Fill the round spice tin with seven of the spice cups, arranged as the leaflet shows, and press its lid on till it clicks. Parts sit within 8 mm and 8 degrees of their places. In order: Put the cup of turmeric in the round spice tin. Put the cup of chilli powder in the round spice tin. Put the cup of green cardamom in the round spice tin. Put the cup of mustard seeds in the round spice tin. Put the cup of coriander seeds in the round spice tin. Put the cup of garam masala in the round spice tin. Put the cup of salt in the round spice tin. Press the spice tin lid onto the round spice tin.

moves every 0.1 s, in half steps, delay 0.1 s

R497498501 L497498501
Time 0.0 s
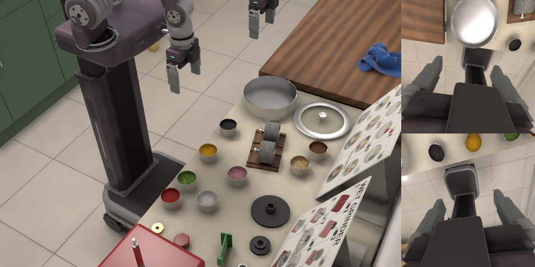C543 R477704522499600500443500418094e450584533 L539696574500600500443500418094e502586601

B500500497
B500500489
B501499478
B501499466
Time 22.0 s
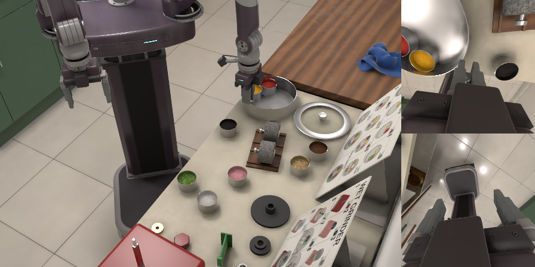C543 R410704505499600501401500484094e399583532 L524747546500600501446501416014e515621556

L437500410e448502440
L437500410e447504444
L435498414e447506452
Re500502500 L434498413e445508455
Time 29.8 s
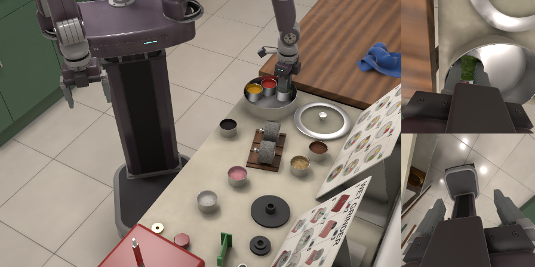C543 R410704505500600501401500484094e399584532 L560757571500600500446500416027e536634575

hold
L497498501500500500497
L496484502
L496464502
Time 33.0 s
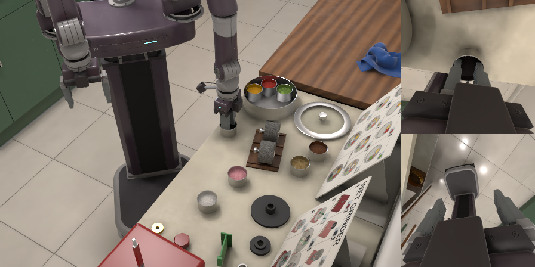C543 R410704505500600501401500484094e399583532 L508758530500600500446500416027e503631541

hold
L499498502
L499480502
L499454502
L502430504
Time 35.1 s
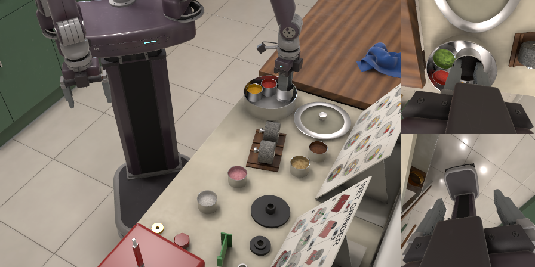C543 R411704505500600501401500484094e399583531 L558742556500600500445499416027e528622566

hold
hold
hold
L497504498
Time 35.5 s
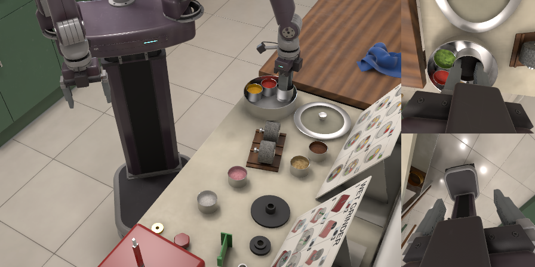C543 R410704505499600501401500484094e399583531 L558742556500600500445500416027e527622566

L496512495
L498522496
L498532499
L501540503
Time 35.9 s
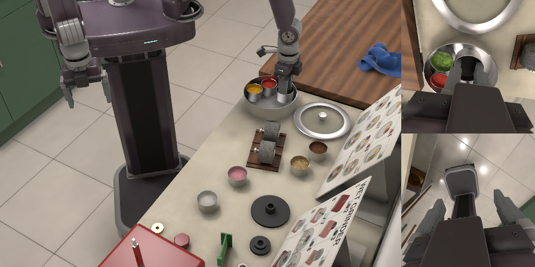C543 R410704505500600501401500484094e399583531 L558746555500600500445500416027e529625565

L505542503
L507536504
L507524504
L503514502
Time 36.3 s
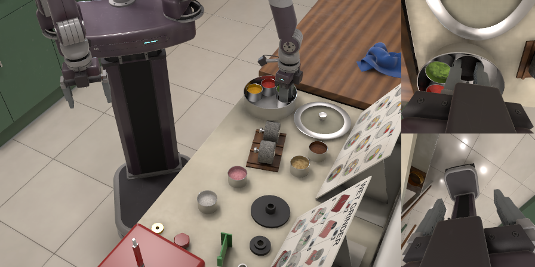C543 R411704505499600501401500484094e399583531 L559755556500600500446500416027e532633565

L500508500500500500500
L500502500
hold
hold
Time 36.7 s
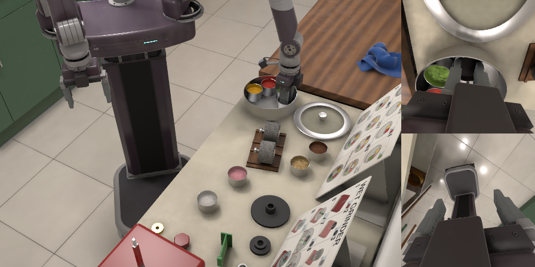C543 R410704505500600501401500484094e399583531 L559757556499600500445500416027e533635565

hold
L499498502501500498490
L499498502501500498490
L497500501500500500497
hold
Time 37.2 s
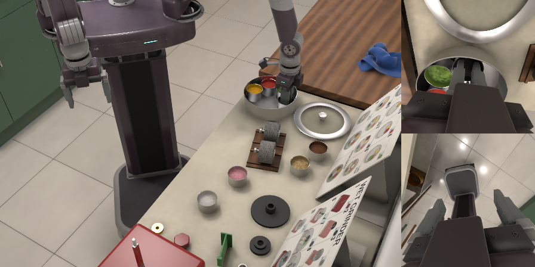C543 R411704505499600501401500484094e399583531 L560757556500600501446500416017e533635564

L497494501
L497474501
L497452501
L497434489
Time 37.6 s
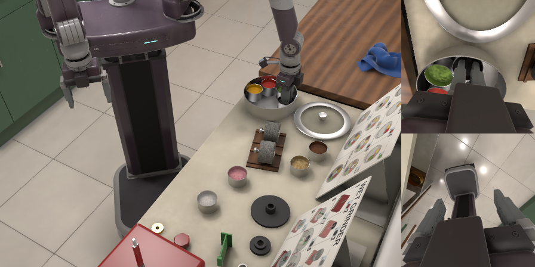C543 R411704505499600501401500484094e399583531 L560755555500600500446500416014e533634565

L496428472
L498448442
Re501500498 L499474413e483498455
L500492400
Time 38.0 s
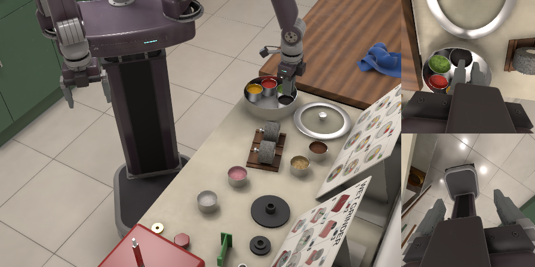C543 R410704505499600501401500484094e399583531 L560742549500600500446501416014e528624562

L500496397
L500498397
L498498398
L498498398
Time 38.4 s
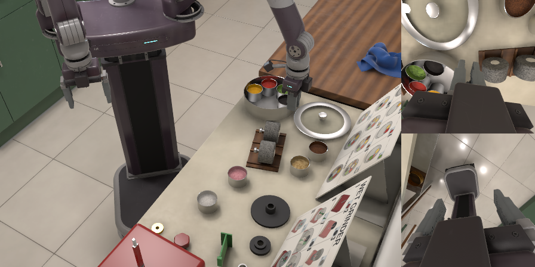C543 R411704505499600501401500484094e400583531 L560741527500600501445501416014e526627550

L497496397
L498498396
L500500397
L500504404
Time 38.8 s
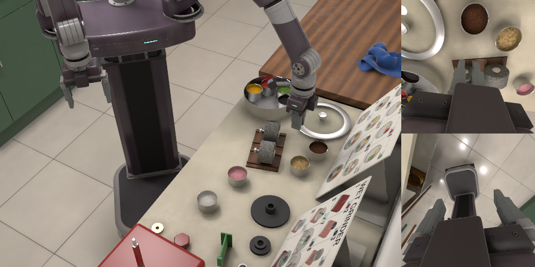C543 R410704505499600501401500484094e400583531 L560741505500600501445501416014e525633538

L498510415
L497520435
L498528461
L497520482
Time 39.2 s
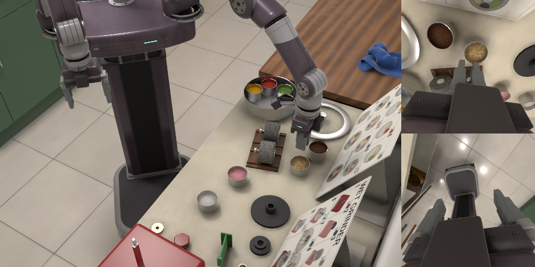C543 R410704505499600501401500484094e400583531 L560744487500600501445501416014e525644529

L499508495
hold
L498498503498498499500
hold
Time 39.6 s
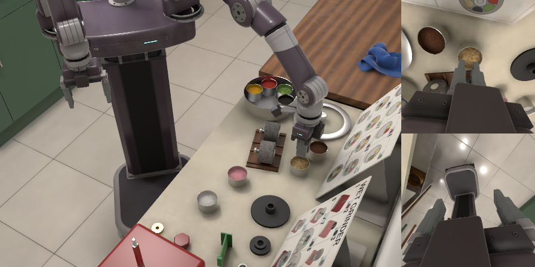C543 R410704505499600501401500484094e399583531 L560747484500600501445500416014e525647527

L497498501
hold
hold
hold
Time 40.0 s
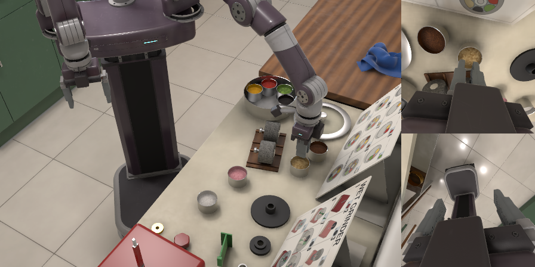C543 R410704505499600501401500484094e400583531 L560747484500600500446500416014e525647527

L496496502
hold
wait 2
L496516500
L493534496
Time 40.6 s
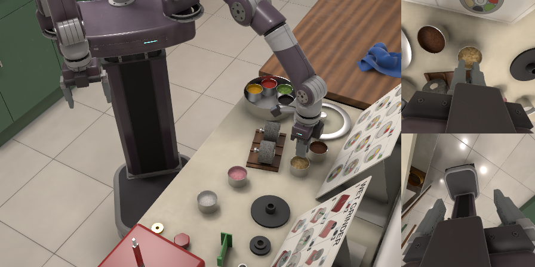C543 R410704505499600501401500484094e400583531 L560747485500600500446500416014e525647527

L492544498
L496542500
L497532501
L499520502498500499515
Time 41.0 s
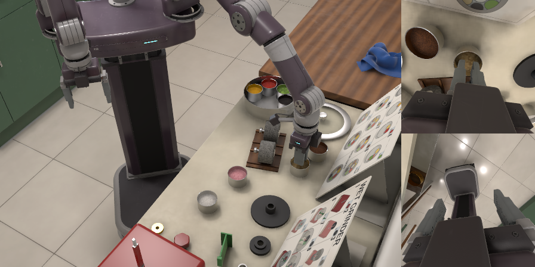C543 R411704505499600501401500484094e400583531 L559755484500600500446500416014e525655526

hold
L496500502
L496500502
L496496502
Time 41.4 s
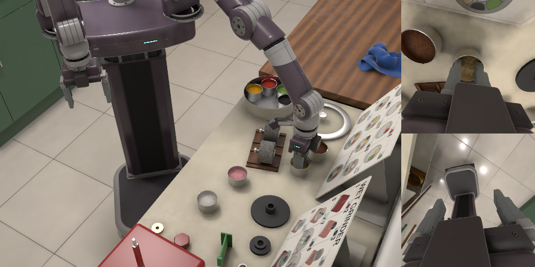C543 R410704505500600501401500484094e400583531 L559758484500600500446500416027e525657526

L496474502
L499446502
L499418502
L497404510
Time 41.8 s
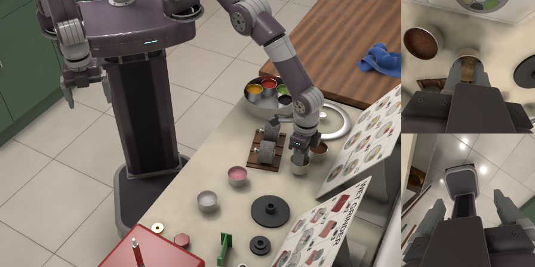C543 R411704505499600501401500484094e400583531 L559753484500600500446500416027e525652526

Re499500497 L490412536e496402518
L484432570
L478462594
L476484605
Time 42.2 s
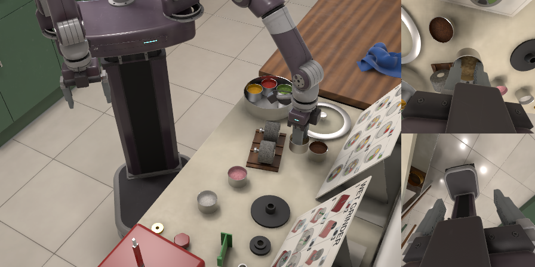C543 R410704505499600501401500484094e400583531 L558736491501600499446500416027e523632531

L474494608
L474498608
L474498608
L474498608
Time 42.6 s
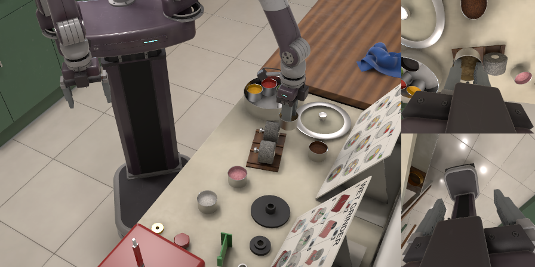C543 R411704505499600501401500484094e400583531 L553735514500600499446499416027e522621543

L473498610
L473500610
L476508605
L479520592
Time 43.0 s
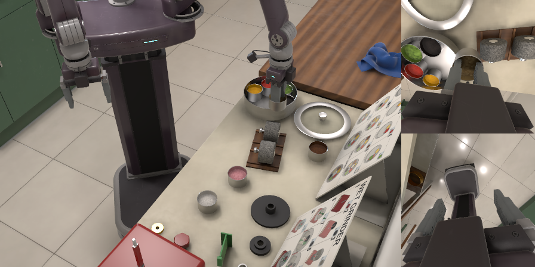C543 R410704505499600501401500484094e400583531 L547735536500600499446499416027e521615555

L486532562
L492538533
L494526513
hold
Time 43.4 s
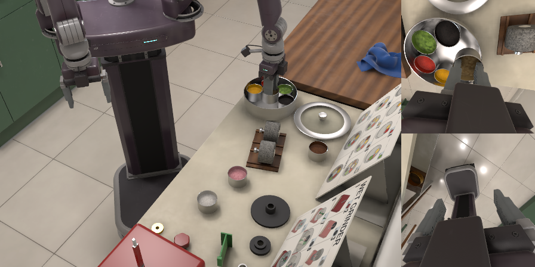C543 R410704505500600501401500484094e400583531 L545741550500600499446499416027e524618561

hold
hold
hold
L501504503
